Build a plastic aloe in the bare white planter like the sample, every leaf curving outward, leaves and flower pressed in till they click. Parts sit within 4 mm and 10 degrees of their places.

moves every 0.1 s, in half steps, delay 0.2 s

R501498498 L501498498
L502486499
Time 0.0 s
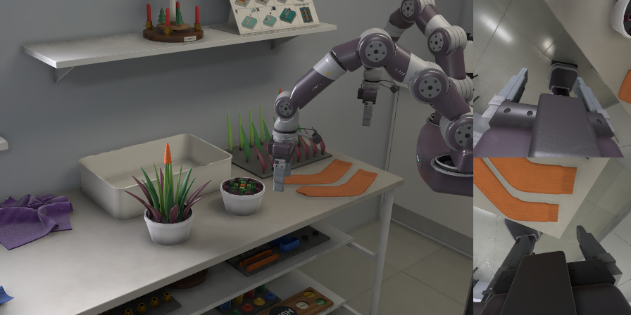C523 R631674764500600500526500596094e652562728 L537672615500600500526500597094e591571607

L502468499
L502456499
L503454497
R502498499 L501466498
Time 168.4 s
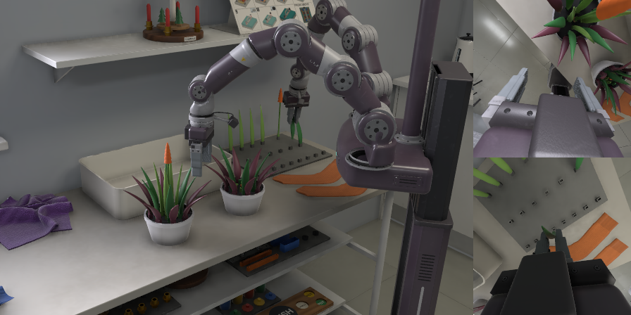C523 R561683779496597523598500518016e583566738 L479662615500600500520500598094e538567610

R478482380497542500500
R472482383497540500500
R465482388497540500500
R460484391497542500500
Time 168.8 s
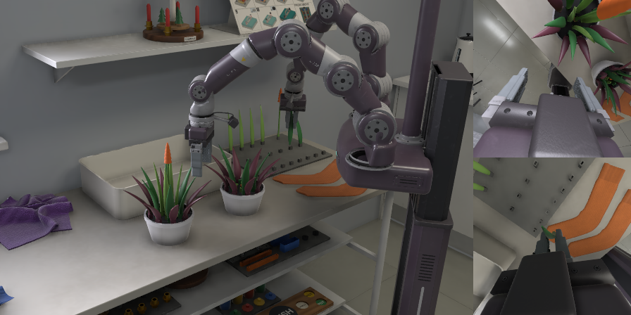C523 R556679754503597524599500487016e582563720 L479662614500600500520500598094e538567610

R454484391497542500500
R448484394497540500500
R443484397497540500500
R440484400499540501500
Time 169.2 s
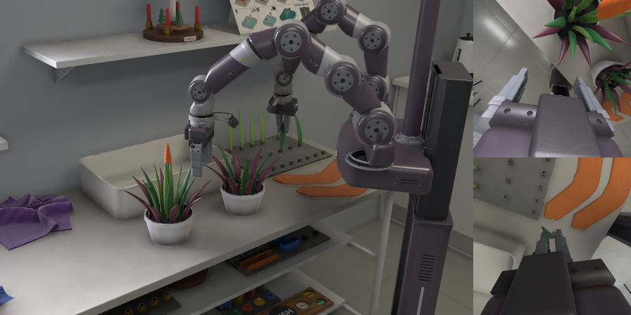C523 R545675731510597522591500457016e577562707 L479662615500600500520500598094e538567610

R439486402499542501500
R436492402499540501500
R437502403496536502500
R440514409496530502500
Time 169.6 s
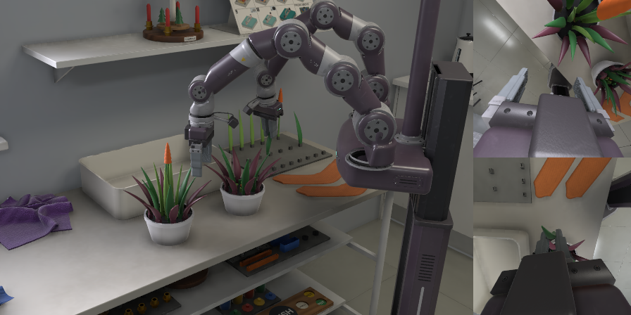C523 R531672710516597518574500432016e569565697 L479662614500600500520500598094e538567610

R457530432499520501500
R473544458499510501500
R490542482
R498532496
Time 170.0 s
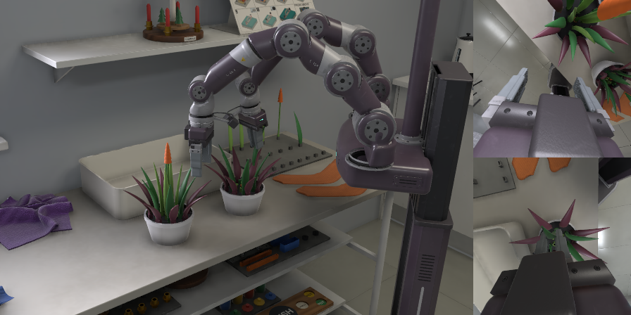C523 R521678695519597514562500422016e559574691 L479662614500600500520500598094e538567610

R501518499
R503508500
hold
hold
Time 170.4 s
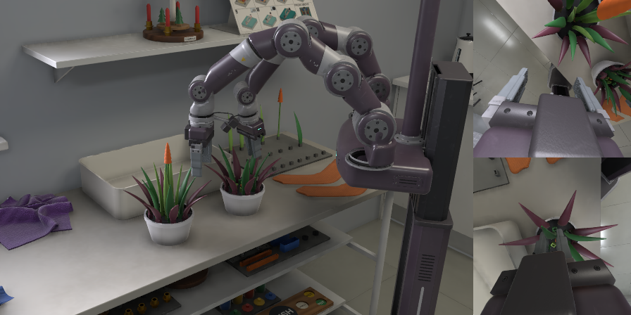C523 R521683694518597514562500422020e557577690 L479662614500600500520500598094e538567610

hold
hold
R501498501
hold
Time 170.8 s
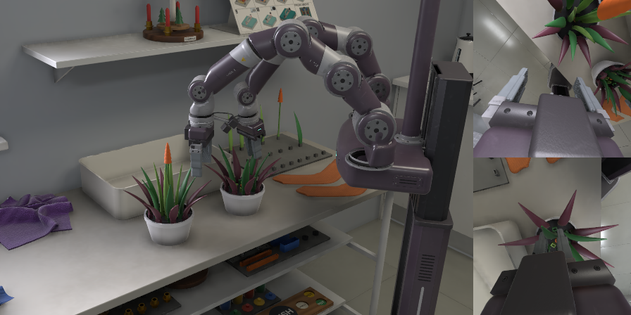C523 R521683694518597514562500422022e557577690 L479662614500600500520500598094e538567610

R502498504
hold
hold
hold
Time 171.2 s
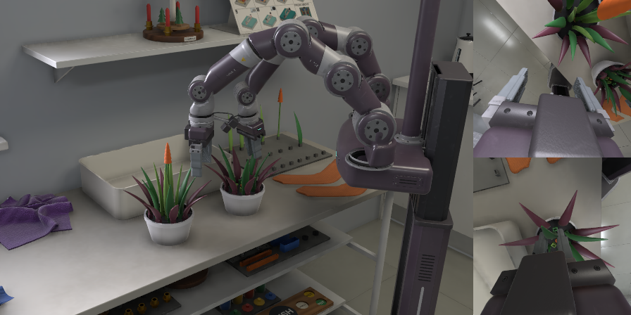C523 R521683695518597514562500422022e557577691 L479662614500600500520500598094e538567610

R504512498
R507524496499500501500
R506528497
R506524500
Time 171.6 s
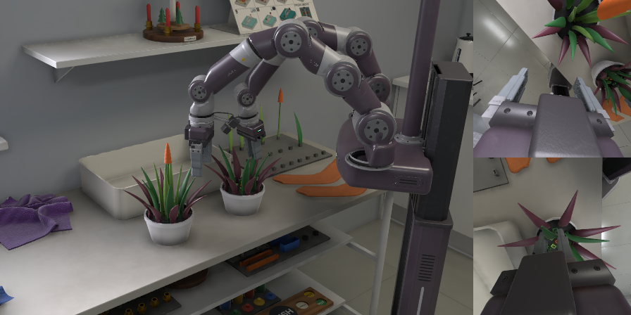C523 R521686694518597514562500422022e556578690 L479662614500600500520500598094e538567610

R504518501
R501512501
R501510501
R501510501
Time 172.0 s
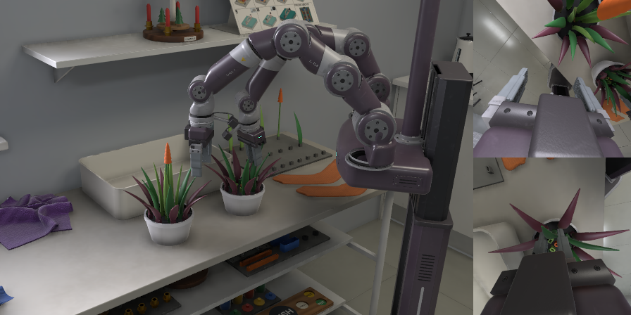C523 R522690694518598513562499422022e555580690 L479662614500600500520500598094e538567610

R501510501
hold
hold
hold
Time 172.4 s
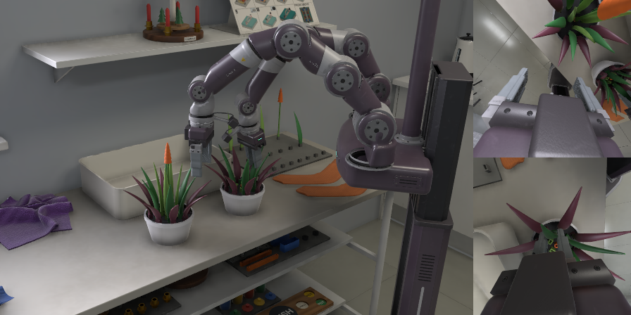C523 R521692694518598513562499422022e554582690 L479662614500600500520500598094e538567610

R501504501
R501512501
R501514501
R501516501
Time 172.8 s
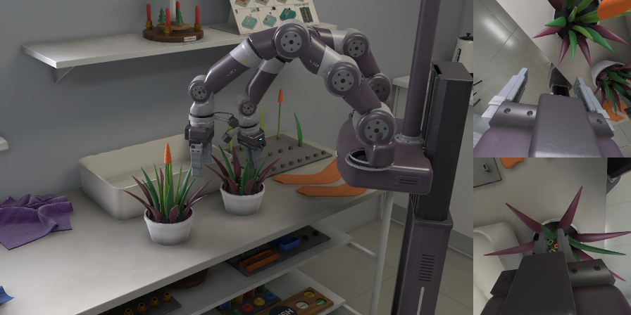C523 R521692694518598513562499422022e554582690 L480662614500600500520500598094e538567610

hold
R503516503
hold
hold
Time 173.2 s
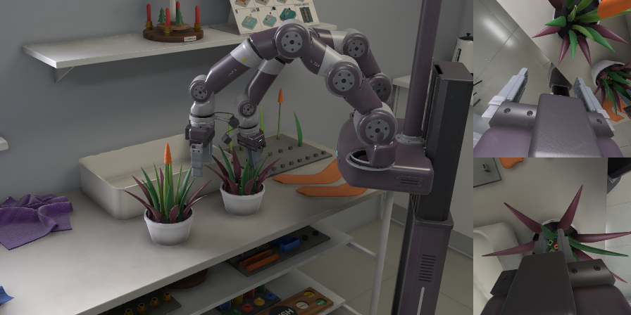C523 R521693694518597513562499422022e553583690 L480662614500600500520500598094e538567610

R503506503
R503498503499500501511
hold
hold
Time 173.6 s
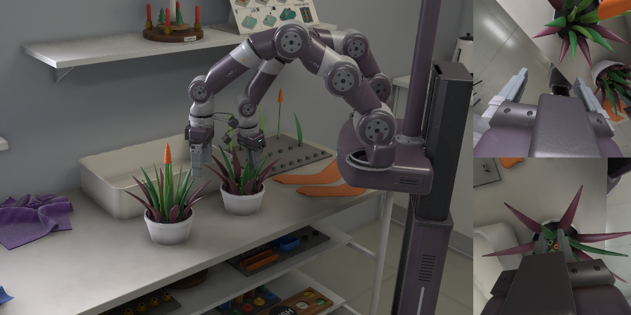C523 R521693694518598513562499421033e554583690 L479662614500600500520500598094e538567610

hold
R503494500
R501482499
R503470503
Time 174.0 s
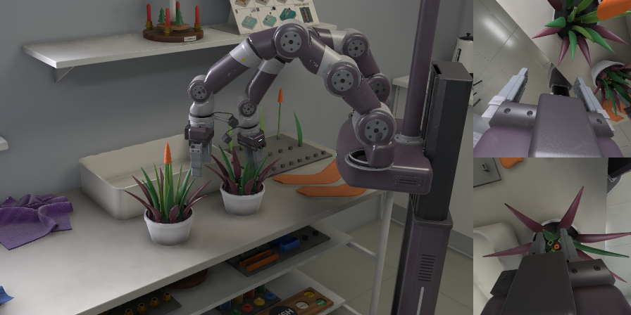C523 R522692694517598513562499422033e554582690 L480662614500600500520500598094e538567610

R516454515500498500500
R532446530500494500500
R553450552500486500500
R572460570500476500500
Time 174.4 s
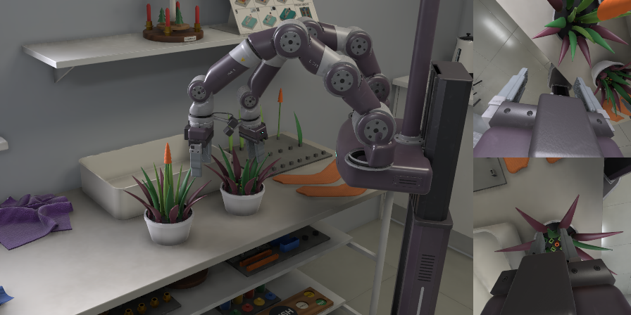C523 R525684697517598513564499423033e560575692 L479662614500600500520500598094e538567610

R582472579501468499500
R585482582501464499500
R585486582501462499500
R583490584501462499500
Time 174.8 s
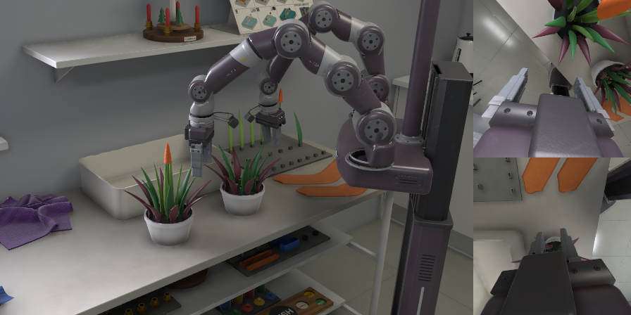C523 R541677713513598516579500439033e573564700 L480662614500600500520500598094e538567610

R581492587501462499500
R578494589501462499500
R574496594501462499500e541486541
R570494598503462500503e533486547 Le497500500
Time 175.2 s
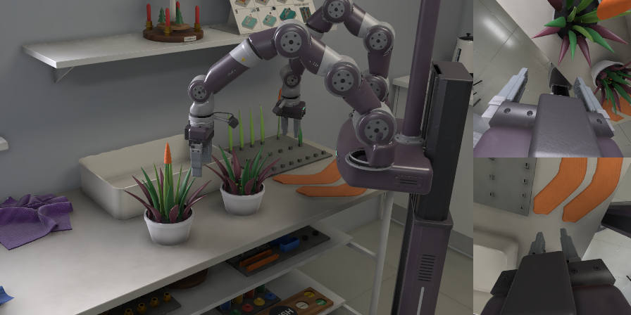C523 R558676732507598519593500464033e585559708 L479662614500600500520500598094e538567610

R561494601503462500500e529492551
R553496604503464497500e522496559 Le500502500
R546496609503464497500
R539498613503462500500
